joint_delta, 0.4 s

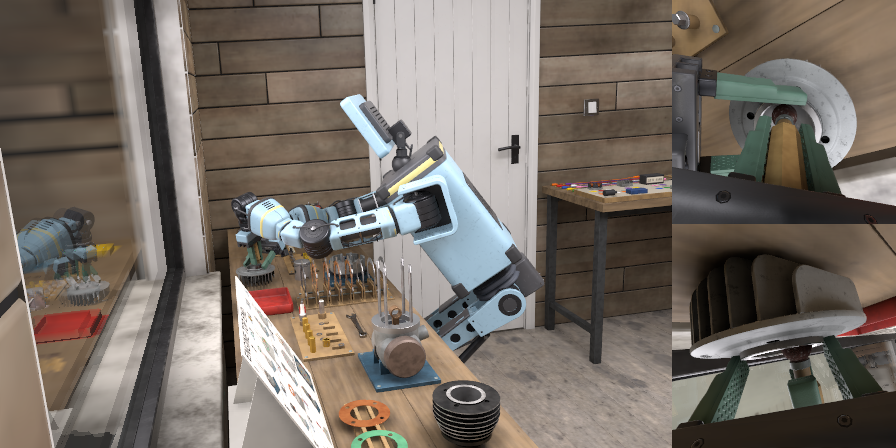R joints 104 8 -69 66 86 -41 -27, 672 117 61, 30 80 -53, -94 35 0, 68. L joints 110 13 -50 57 68 -105 15, 663 126 85, -4 -22 -97, 35 91 -22, 25. Torso joints 262. Base. Camera 50 2115 672, 16 -96 -23, -99 -15 -6

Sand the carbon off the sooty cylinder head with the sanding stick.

R497492495482502494489490 L560432489286483532384476 B500500500
